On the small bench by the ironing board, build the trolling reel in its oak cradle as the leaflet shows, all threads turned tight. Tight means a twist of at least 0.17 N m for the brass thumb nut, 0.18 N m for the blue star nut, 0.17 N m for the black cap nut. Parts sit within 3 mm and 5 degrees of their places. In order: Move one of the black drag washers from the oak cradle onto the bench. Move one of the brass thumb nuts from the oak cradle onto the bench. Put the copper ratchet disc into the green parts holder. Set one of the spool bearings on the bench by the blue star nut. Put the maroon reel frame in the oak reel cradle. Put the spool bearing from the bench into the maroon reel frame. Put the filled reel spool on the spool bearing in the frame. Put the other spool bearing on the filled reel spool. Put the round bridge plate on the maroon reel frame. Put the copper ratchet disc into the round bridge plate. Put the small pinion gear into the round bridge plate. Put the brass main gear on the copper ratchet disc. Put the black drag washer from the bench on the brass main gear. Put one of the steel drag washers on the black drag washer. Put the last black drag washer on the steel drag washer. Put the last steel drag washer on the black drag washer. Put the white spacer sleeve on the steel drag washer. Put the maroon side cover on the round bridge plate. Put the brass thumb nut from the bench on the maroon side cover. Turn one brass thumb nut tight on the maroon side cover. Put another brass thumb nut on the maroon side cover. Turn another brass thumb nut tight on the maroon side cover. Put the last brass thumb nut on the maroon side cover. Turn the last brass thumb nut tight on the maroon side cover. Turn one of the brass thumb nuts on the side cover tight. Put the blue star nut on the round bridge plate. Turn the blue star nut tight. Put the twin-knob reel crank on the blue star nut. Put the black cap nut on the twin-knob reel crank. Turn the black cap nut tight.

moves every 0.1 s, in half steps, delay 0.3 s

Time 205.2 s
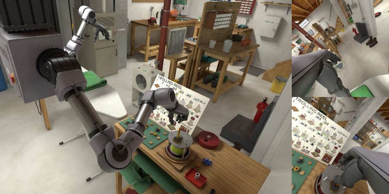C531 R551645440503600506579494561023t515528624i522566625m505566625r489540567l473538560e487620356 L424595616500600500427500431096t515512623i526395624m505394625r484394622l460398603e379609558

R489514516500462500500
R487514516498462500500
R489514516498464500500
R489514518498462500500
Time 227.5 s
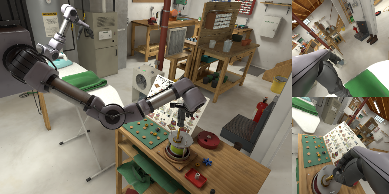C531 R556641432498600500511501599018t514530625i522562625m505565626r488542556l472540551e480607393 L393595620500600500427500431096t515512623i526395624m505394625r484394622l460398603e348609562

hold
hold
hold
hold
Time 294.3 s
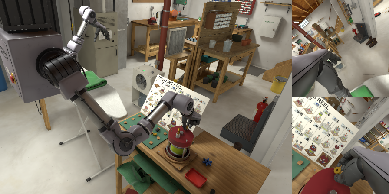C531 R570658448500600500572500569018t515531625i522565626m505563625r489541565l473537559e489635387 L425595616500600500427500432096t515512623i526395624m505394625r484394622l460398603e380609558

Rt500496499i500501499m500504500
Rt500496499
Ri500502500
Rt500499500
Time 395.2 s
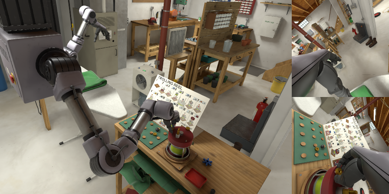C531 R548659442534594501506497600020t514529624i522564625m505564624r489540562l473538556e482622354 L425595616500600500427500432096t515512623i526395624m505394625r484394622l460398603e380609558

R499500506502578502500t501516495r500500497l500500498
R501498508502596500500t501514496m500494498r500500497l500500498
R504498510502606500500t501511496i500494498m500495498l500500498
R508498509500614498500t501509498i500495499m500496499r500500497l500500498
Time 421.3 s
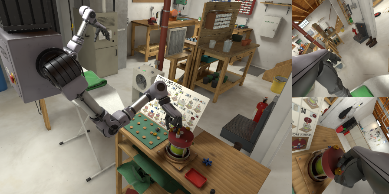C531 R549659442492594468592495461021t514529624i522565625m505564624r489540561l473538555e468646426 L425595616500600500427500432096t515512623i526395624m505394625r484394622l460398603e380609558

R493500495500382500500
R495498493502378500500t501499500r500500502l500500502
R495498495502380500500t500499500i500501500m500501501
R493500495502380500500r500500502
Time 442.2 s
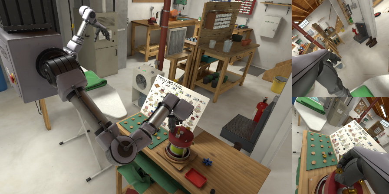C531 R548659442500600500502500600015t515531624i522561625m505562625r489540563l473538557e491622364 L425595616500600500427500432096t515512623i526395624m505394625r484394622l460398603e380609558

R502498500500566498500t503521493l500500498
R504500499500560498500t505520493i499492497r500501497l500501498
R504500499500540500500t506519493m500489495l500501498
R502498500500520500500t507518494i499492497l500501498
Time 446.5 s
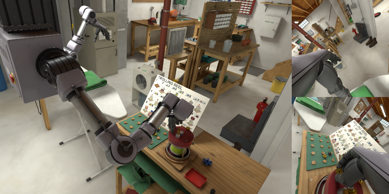C531 R548659442500600500506500600015t513531624i522560625m505562626r489540560l473538556e490622363 L425595616500600500427500432096t515512623i526395624m505394625r484394622l460398603e380609558

R500500500500518500500t504514496i500498499m500489496l500501498
Rt505515495i500497499m500488495r500501499l500501498
Rt505517494m500487494
Rr500501499l500501499
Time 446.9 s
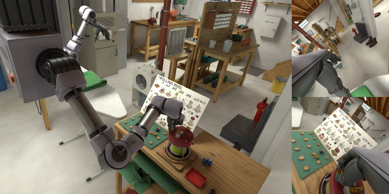C531 R547659443500600500540500592014t513532624i521558624m505563626r488541557l473538553e485625360 L425595616500600500427500432096t515512623i526395624m505394625r484394622l460398603e379609558

Rt503509498i500498500m500493498
Rt500499500i500501500m500500501r500499500l500499501
Rm500501500r500499501l500499501
Rt500499500
Ri500501500m500501499
Rt500499500i500502500
Rt500497500i500504500m500503500
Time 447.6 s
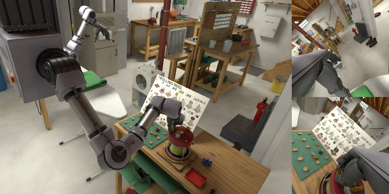C531 R547659443500600500542500591017t513530624i522559625m505565627r488541557l473539552e485625360 L425595616500600500427500432096t515512623i526395624m505394625r484394622l460398603e380609558

Ri500504500
Rt500498500i500503500
Rt501500500i500502500r500499503l500500502
Rt502500500i500502500m500499499r500499505l500499504
Rr500499506l500499505
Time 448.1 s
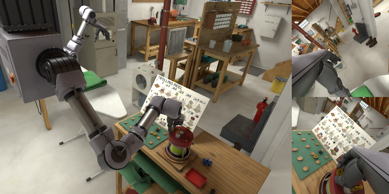C531 R547659442500600500542500591024t513527624i522563625m505568626r488541557l473539552e485625360 L425595616500600500427500432096t515512623i526395624m505394625r484394622l460398603e380609558

Ri500502500r500500506l500499505
Ri500501501
Rl500500502
R500500500500488500500r500500501
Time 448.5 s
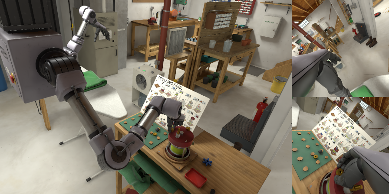C531 R547659442500600500542500591024t514527624i522566625m505567625r489540562l473538557e485625360 L425595616500600500427500432096t515512623i526395624m505394625r484394622l460398603e380609558

R502500500500468500500
R504500497500444500500
R504502497500426500500
R504500497500424500500
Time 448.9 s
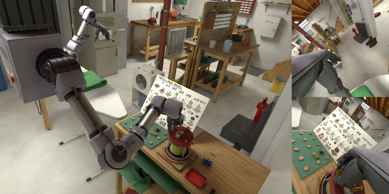C531 R547659442500600500537500593025t514527624i522567626m505567625r489540566l473538559e485625360 L425595616500600500427500432096t515512623i526395624m505394625r484394622l460398603e380609558

R502498500500432500500
R502498500500454500500t501502501i500495500m500497500
R500500500500478502500t500503501i499494500m500495500
Rt500504500i499494499m500495500
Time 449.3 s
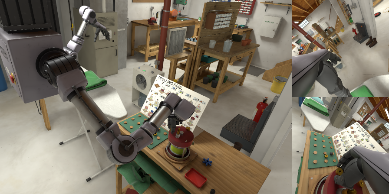C531 R548659442501600500488500599025t515527624i522566626m505567625r489540566l473538559e491623366 L425595616500600500427500432096t515512623i526395624m505394625r484394622l460398603e380609558

Rt500505500m500495500
Rt501506498i500496499m500498499
Rt502514496i499493498m500495497r500500498l500500498
Rt502521492i499489496m500491495r500500497
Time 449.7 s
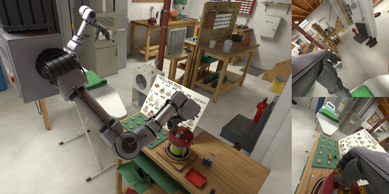C531 R548659442500600500473500596018t515530625i522562625m505563626r489540566l473538559e494624372 L425595616500600500427500432096t515512623i526395624m505394625r484394622l460398603e380609558

Rt502520493l500500497
R502500500500514500500i499489496r500500497
R502500502500536500500t502521493m500490496r500500497l500500498
R502500500500562498500i499489496l500500498
R502500500500586498500t503523492i499488496r500500497l500500498
R502500500500588500500t505522492l500501498
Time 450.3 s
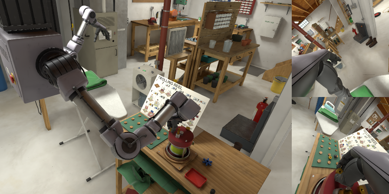C531 R548659442500600500476500597015t515532624i522560625m505562624r489540563l473538556e494624371 L425595616500600500427500432096t515512623i526395624m505394625r484394622l460398603e380609558

R502498502502578500500t507521493r500501497l500501498
R504498499502554498500t509520494i499490497l500501498
R504500499500526498500t510520494i499491498r500501498l500501498
Rt506519494i500495498m500490496r500501499
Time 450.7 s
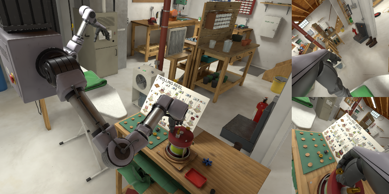C531 R548659442499600500528500596014t510532624i522560625m505563625r489540559l473538554e487623361 L425595616500600500427500432096t515512623i526395624m505394625r484394622l460398603e379609558

Rt505517494r500501499l500501499
Rt504516494i500496498m500491496r500502499
Rt502508498i500498500m500495499r500501500
Rt500500501i500500501m500499500r500499500
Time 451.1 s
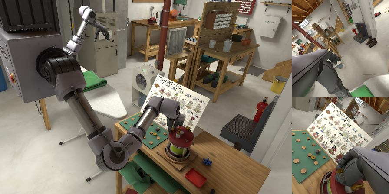C531 R548659443500600501550500586013t514532624i521557625m505563625r488541557l472539552e484627361 L425595616500600500427500432096t515512623i526395624m505394625r484394622l460398603e379609558

Rt500499500m500501500
Ri500501500
Rt501500499m500501499
Ri500501500m500501500
Rt501497500i500503499m500504500
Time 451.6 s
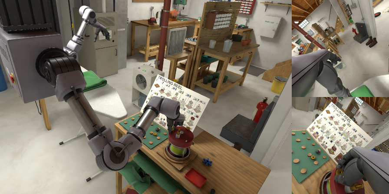C531 R548659443500600501551500586017t513529625i521558626m505564625r488542556l472540551e484627361 L425595616500600500427500432096t515512623i526395624m505394625r484394622l460398603e380609558

Rt500497500i500503499m500503500
Rt500497500i500503499m500501500
Rt500499500
Ri500503500r500499504l500499503
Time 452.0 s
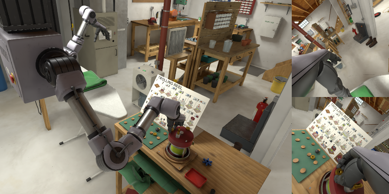C531 R548659442500600500551500586022t514528624i522562625m505567625r488541556l472540551e484627361 L425595616500600500427500432096t515512623i526395624m505394625r484394622l460398603e380609558

Rt500501500r500499505l501498505
Rr500499507l501498506
Rt501501500r500499506l500499505
hold
R500500500500488500500r500500503l500500502
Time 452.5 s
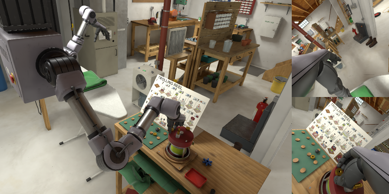C531 R548659442500600500551500586025t514526624i522565625m505567625r489541559l473539554e484627361 L425595616500600500427500432096t515512623i526395624m505394625r484394622l460398603e380609558

R500500498500464500500i500501500
R500500498500438500500
R500500498500416500500
R500498500500412500500
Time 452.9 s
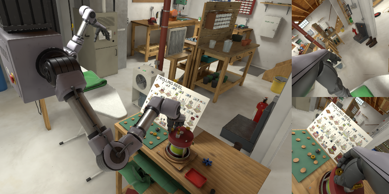C531 R548659442500600500548500588025t515527624i522566625m505567625r489540565l473538559e484626361 L425595616500600500427500432096t515512623i526395624m505394625r484394622l460398603e380609558

R502498500500422500500
R500498500500446502500t500503500i500499500m500497500
R498498500500474502500t500504500i500497500m500496500
Rt500504500m500496500
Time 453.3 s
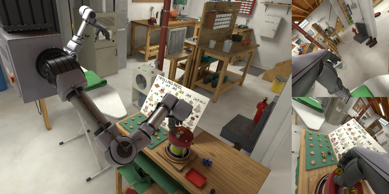C531 R548659442501600500497500600025t515527624i522567625m505567625r489540566l473538559e491623365 L425595616500600500427500432096t515512623i526395624m505394625r484394622l460398603e380609558

Rt500499500i500497500m500495500
Ri500497501
Rm500501500
Ri500496500
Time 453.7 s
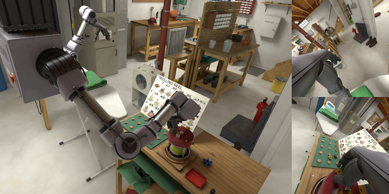C531 R548659442500600500473500596020t515529624i522565625m505563625r489540566l473538559e494624371 L425595616500600500427500432096t515512623i526395624m505394625r484394622l460398603e380609558

Rt501510498i500497499m500495498r500500499
Rt501516496i500495498m500491497r500500497l500500497
hold
R502500500500512500500t501516496i500494498m500492497r500500497
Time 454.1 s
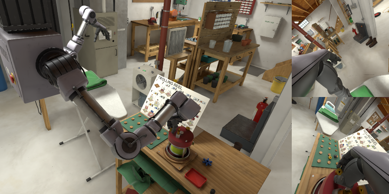C531 R548659442500600500473500596020t515527624i522562626m505563625r489540566l473538559e494624372 L425595616500600500427500432096t515512623i526395624m505394625r484394622l460398603e380609558

R502500500500536500500t501517494i499493497m500490496r500500497l500500498
R500502500500564500500t501518494l500500498
R500502500500586500500t502519493i499492497m500489495r500500497l500500498
R500500500500586500500t504521493i499491497m500488495r500501497l500501498
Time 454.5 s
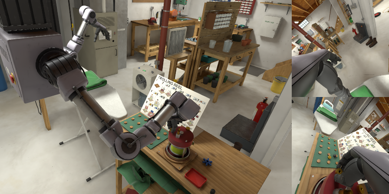C531 R548659442500600500479500598015t515531624i522561625m505561625r489540563l473538556e494624371 L425595616500600500427500432096t515512623i526395624m505394625r484394622l460398603e380609558

R500500500502576498500t506522492i499490497m500486494l500501498
R502500500502554498500t508522492r500501497l500501498
R502500500500526500500t510522492i499492497r500501498l500501498
Rt511521493
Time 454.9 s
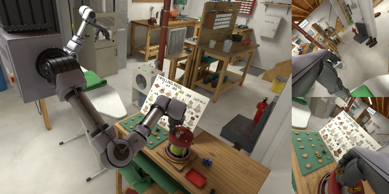C531 R548659442500600500535500594014t510532623i522560624m505562625r488541559l473538554e487623361 L425595616500600500427500432096t515512623i526395624m505394625r484394622l460398603e379609558

hold
Rt510519493i499494498m500487494r500501499l500501499
Rt504518494i500496499
Rt503514496i500497499m500490496
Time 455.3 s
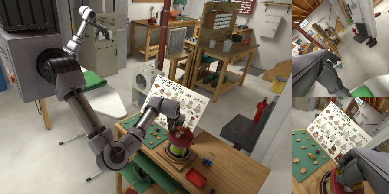C531 R548659442500600501551500586014t514531624i522559624m505562626r488542557l472539552e484626361 L425595616500600500427500432096t515512623i526395624m505394625r484394622l460398603e380609558

Rt501505499i500498500m500496499
Rt500499500i500500499m500500501r500499501l500499501
Rm500501500
Ri500501500
Rt500500499i500501500m500501499
Rt500498500i500502500m500503499
Rt500497500
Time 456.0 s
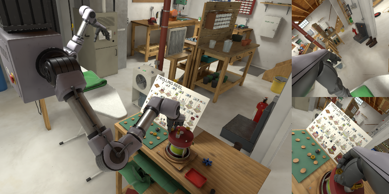C531 R548659442500600500551500586018t516529624i522561624m505564626r488542557l472539552e484627361 L425595616500600500427500432096t515512623i526395624m505394625r484394622l460398603e380609558

Ri500501500m500502500
Rt500499500
hold
hold
R500500500500476500500
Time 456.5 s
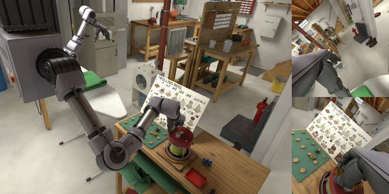C531 R548659442500600500551500586023t516527624i522563624m505567625r488542557l472539552e484627361 L425595616500600500427500432096t515512623i526395624m505394625r484394622l460398603e380609558

R500500498500448500500
R502498498500424500500i500501500m500501500r500499503l500499502
R500500498500412500500r500499504l500499503
R500498500500414500500l500499503
R500498500500430500500t499500501i500502501m500498500r500499507l500499506
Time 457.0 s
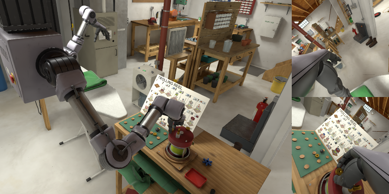C531 R548659442500600500530500596023t516527624i522564624m505567625r488542557l472539552e486624360 L425595616500600500427500432096t515512623i526395624m505394625r484394622l460398603e380609558

R498498500500460502500t499503501i500498501m500495500
Rt499504501m500495500
R500500500t500506500i500496500m500494500
Rt500502499i500499500m500499499
